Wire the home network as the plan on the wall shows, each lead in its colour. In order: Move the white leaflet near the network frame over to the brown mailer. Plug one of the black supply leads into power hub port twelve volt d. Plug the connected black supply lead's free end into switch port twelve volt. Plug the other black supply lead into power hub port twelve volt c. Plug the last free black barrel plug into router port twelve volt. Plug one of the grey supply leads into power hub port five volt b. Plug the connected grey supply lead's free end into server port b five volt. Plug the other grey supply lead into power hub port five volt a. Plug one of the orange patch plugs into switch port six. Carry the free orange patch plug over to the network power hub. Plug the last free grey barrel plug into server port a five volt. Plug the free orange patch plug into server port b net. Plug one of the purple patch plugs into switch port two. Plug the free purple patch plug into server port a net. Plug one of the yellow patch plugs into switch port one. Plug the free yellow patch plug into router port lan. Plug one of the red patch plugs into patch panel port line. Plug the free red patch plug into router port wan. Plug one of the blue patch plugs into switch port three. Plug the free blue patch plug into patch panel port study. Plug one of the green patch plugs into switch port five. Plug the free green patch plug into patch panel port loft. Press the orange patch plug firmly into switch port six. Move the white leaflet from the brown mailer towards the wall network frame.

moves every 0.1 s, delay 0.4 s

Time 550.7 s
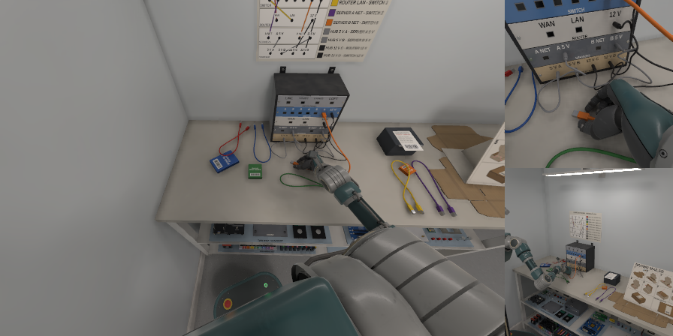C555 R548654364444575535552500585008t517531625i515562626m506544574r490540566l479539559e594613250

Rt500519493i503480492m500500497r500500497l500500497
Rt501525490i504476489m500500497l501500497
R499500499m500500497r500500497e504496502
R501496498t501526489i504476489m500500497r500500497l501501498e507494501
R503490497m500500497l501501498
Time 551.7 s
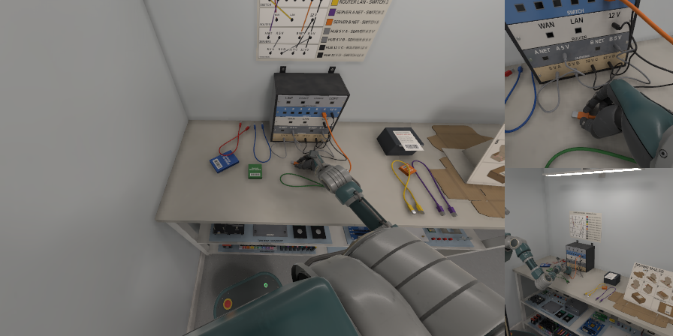C555 R548652363444575535552500585000t515536624i518558626m506544569r490540561l479540555e596611249

R509496493
hold
Rm500501499r500501499l500501499
hold
hold
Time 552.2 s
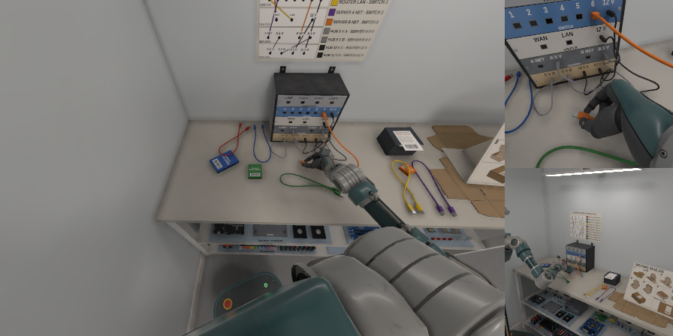C555 R555646360444575535552500585002t517535624i516558626m507544564r490541558l478540552e601605245

R500499499r499501499
hold
hold
hold
hold
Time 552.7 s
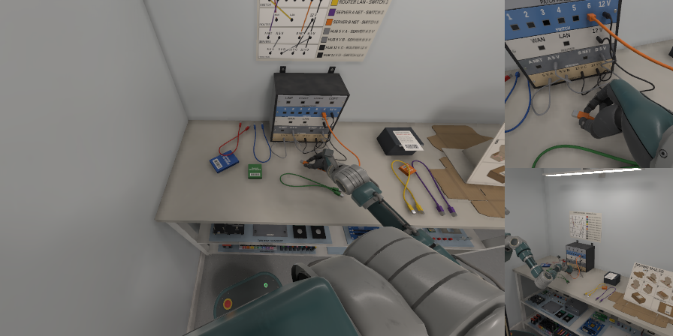C555 R556646359444575535552500585002t517535624i516558626m507545563r490542556l478541551e602604244

R508496495
R516493491t501515495i502486495
R514493492501504500500t501516495i502485495
R506496496501509500500
R500498498501512500500t501517494i503483493
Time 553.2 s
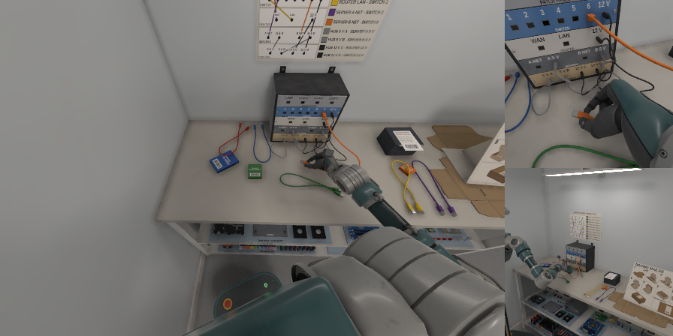C555 R556646359444575535552500585002t517535624i516558626m507545563r489543556l478542551e602604244

R498497500501512500500t501515495i503484494
R498497501502515499500
R498496502502518499500e465531498
R496495503501520499500t502517494i503483493
R495494505500520499500t501515495i502484494
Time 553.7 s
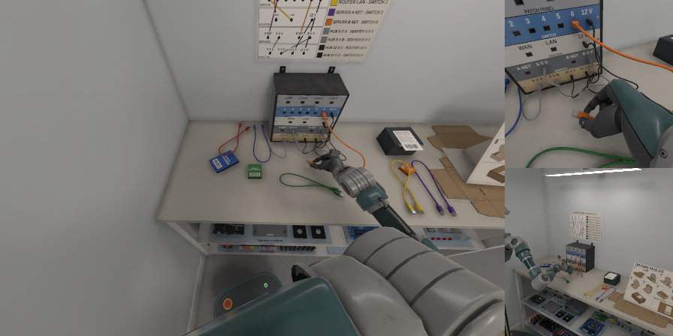C555 R561643357448575541561499580002t517535624i516558626m507545563r489543556l478542551e599607239

R494495506500520499500t501517494i502483493
R494495507500519498500t501515495i502484494
R494494507500519497500
R495494508499520497500
R495493509498520497500e466512531
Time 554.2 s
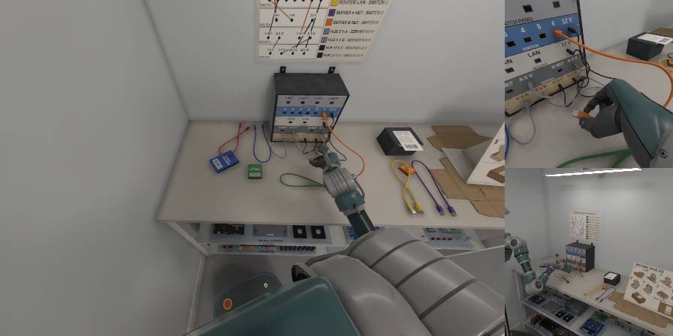C555 R561641359464574556582497557002t517535624i516558626m507545563r489543556l478542551e581623239

R496491511497519498500
R498490513496515500500
R499489515495512501500
R501488515495509502500
R501488516495509502500
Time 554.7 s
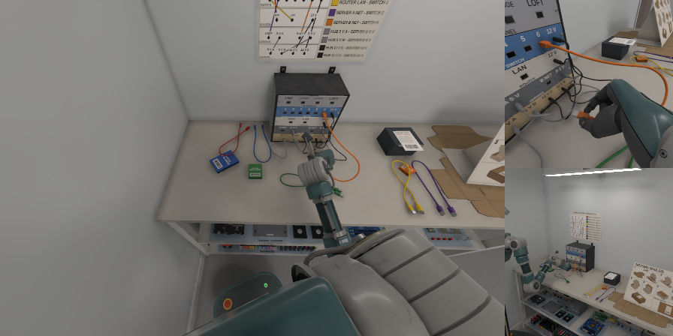C555 R560638363488576564596493526002t517535624i516558626m507545563r489543556l478542551e561633250

R504491521495509502500
R505494526495508502500
R508500526496505501500
R508505523
R507507517499500500500e505494515
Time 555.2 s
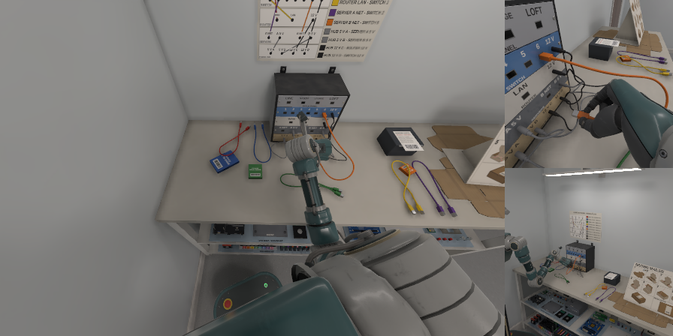C555 R560633371500581558600496505002t517535624i516558626m507545563r489543556l478542551e551633268

R505505512t500517494i503482493e505495510
R503502506t500516495i503484494
R500500501500500500500
R499499499
hold
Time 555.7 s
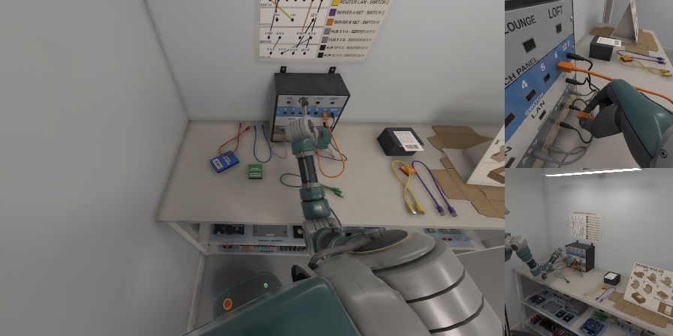C555 R564634383503585553600498498002t517535624i516558626m507545563r489543556l478542551e548628282

hold
hold
hold
hold
R500500501504499501500
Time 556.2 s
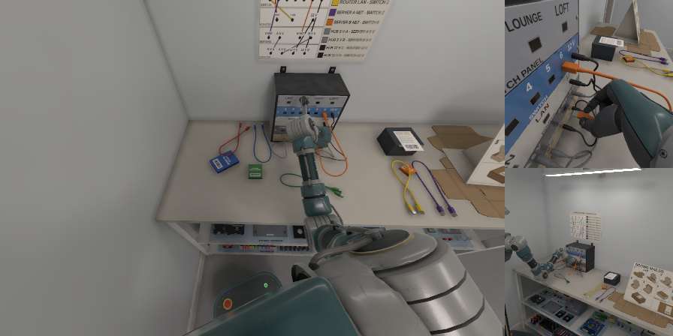C555 R565635385503585553600498498002t516535625i516558626m507545563r489543556l478542551e549628284

R500500503509499501500
R501501504511499502500
R500500504511499502500
R500500502507499501500
R500500500503500500500
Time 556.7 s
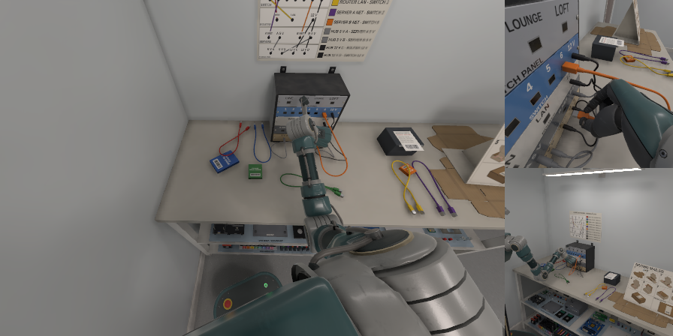C555 R565635386502584555600498498002t516535625i516558626m507545563r489543556l478542551e549628283

hold
hold
hold
hold
R499499500501501502500
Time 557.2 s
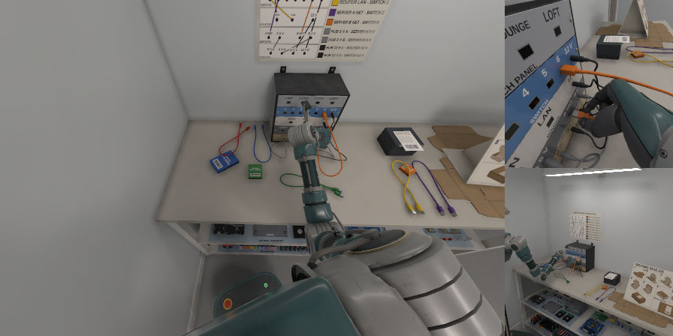C555 R565635388500575566600501499002t516535625i516558626m507545563r489543556l478542551e549630279

R499499502502502504500
R499499503
R500499503501501502500
R499499503500501501500
R499498503500502500500
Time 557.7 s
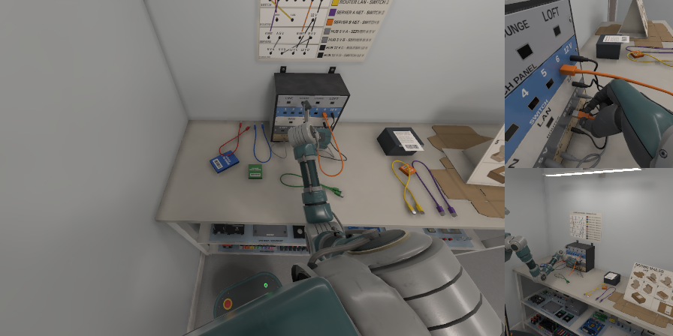C555 R565635388500575566600502499002t516535625i516558626m507545563r489543556l478542551e549630279

R498499502500502500500
R499499501500501500500t502518494i503481493
Rt503521492i504478491
Rt503524490i504475489
Rt504527488i506472487
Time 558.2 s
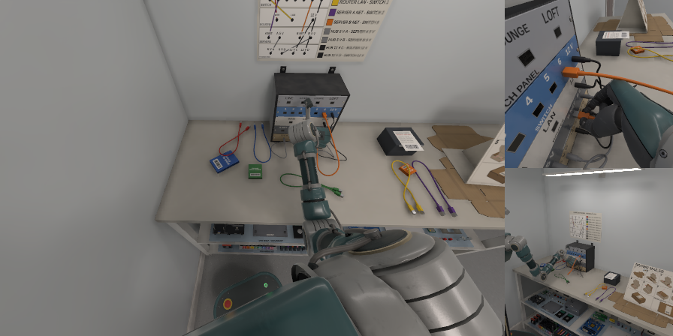C555 R565635390499574567600505496002t515535624i516558626m507545563r489543556l478542551e547629281

Rt504530486i506469484
Rt505532484i507466482
hold
R498499501500502500500
R498499502500504500500
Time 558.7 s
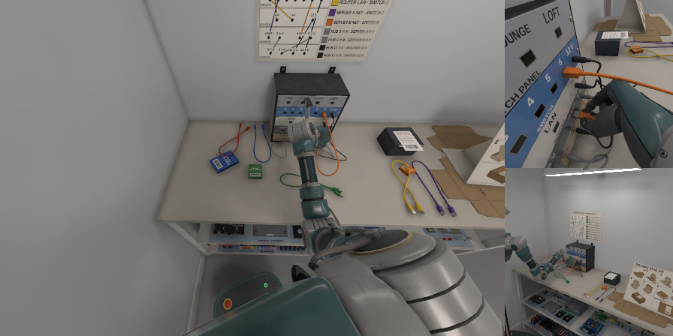C555 R565635391500575567600505495001t515536624i516558626m507545563r489543556l478542551e547629282

R498499503501504500500
R498500504
hold
R499499504500501501500
hold
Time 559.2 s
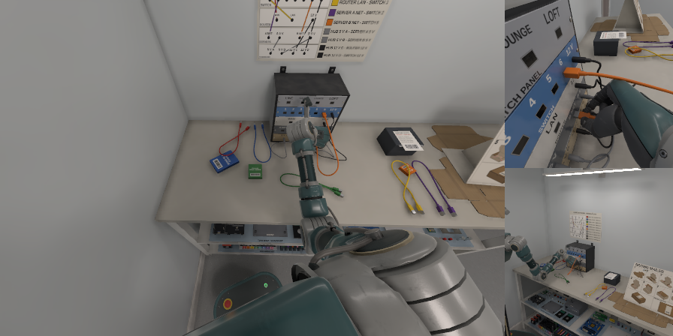C555 R565635391502575566600505492000t514537624i516558626m507545563r489543556l478542551e546628283

hold
hold
Rt507531485i507466482
hold
hold
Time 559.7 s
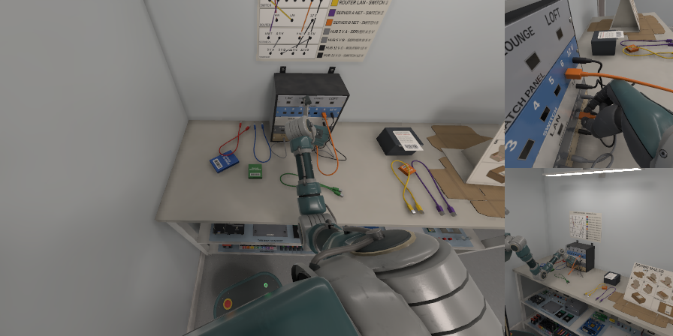C555 R565635392503575566599506489000t513537624i516559626m507545563r489543556l478542551e544628285

hold
R499500501t506524490i505474488
R499501500502499499500t502508497i502491497
R500502499508499498500t500499500i500501500
R501503499514498497500t500499500i500501500
R501503498518497497500t500498500i499501500e510509475
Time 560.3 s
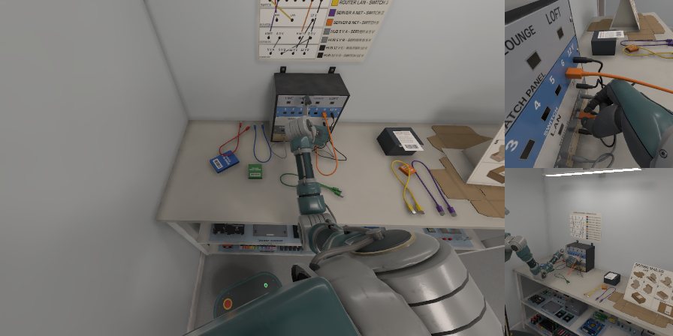C555 R565635392503575566599506489000t514537624i516559626m507545563r489543556l478542551e544628285

R501503497519497497500
R500502496519498497500
R499502497519498497500
R499502497519497496500
R500502497517497496500
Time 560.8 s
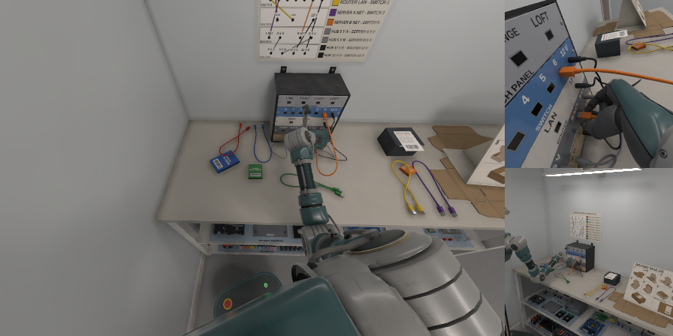C555 R565636392503560580600504493005t513534624i515561626m507545563r489543556l478542551e546630278

R500502498511498498500
hold
Rt500501500
Rt502499500i501494499m500498512r501498510l501498509
Ri501492499
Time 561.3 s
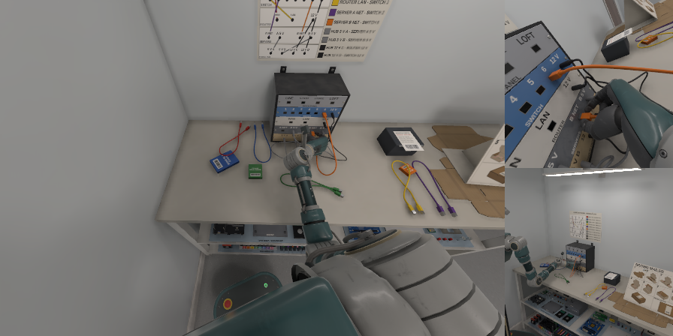C555 R565636392502533594600500498005t513533624i515561626m507545563r489543556l478542551e549633267

Ri501496499
R499499499t502517495i503482493m499501501r500500501l500500501
Rt504534485i507467482m500500497r499500498l500500497
Rt506544475i510458471r500500497
Rm500500497r500500497
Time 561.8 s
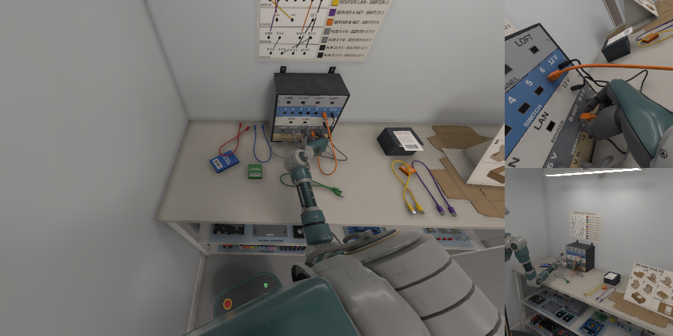C555 R565636392502531595600500498004t515532624i516558626m507543573r490540564l479539559e549634266

R499498500m500500497r500500497l501501498
R500498502i510457471m500500497r500500497l501501498
R500498503m500500497l501501498
R499498504m500500497r500501497l500500498
R499499505
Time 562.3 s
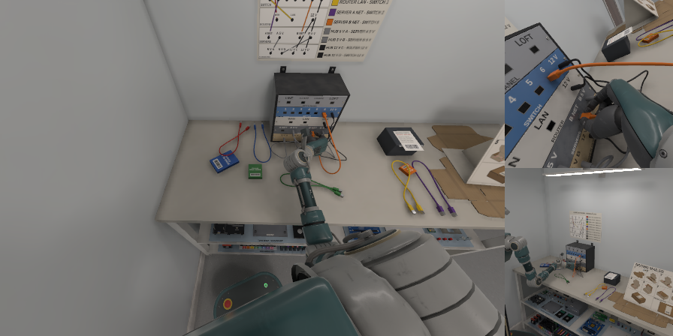C555 R565636392502531595600500498000t515536623i516557625m506543570r490540562l479539556e549634266

R499500505t507541476m500500497l500500498
R500501506r499501498
hold
R500500507m500501498r500501499l500501499
R500499508
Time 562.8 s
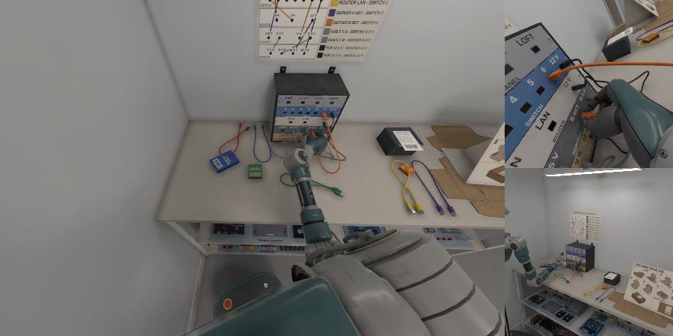C555 R565636393502532595600500498000t514537623i516558626m507543566r490541558l479540553e548634268

hold
hold
hold
R500500503e504499502
R500500499t507540478i510456472e505500498
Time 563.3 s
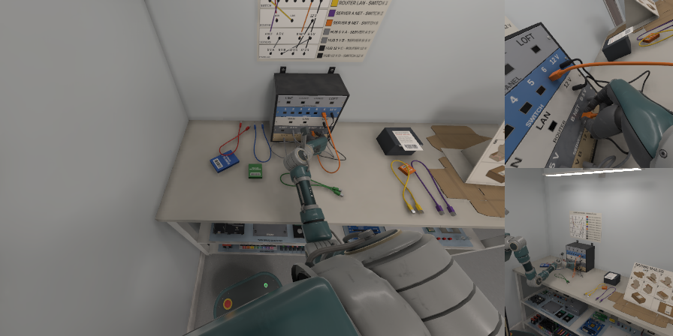C555 R565636394502532595600500498000t514537623i516558626m507544563r490543557l478541551e548633269

Rt505531486i507466481m500500502r500500501l500500501
R499499500t502510496i502487494m500499507r500499504l501499503
Rt501495501i500504500m500497508r500499506l500499505
Rt500493501i499506500m499500508r500499504l500499504
Rt500493501i499506500r500499504
Rm500501503r500499504l500500502
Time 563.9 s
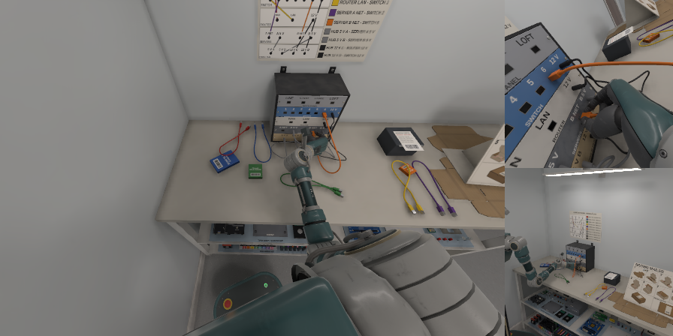C555 R565636393502532595600500498000t515537623i516558626m507544563r490543557l478541551e550633267

Rt500499500i500501500m500500502r499499505
R500499498i500499500r499499505l500500502
R500500491t500501500r500500504l501500501
R499501484r500500503
R499501486m500501501l501499501
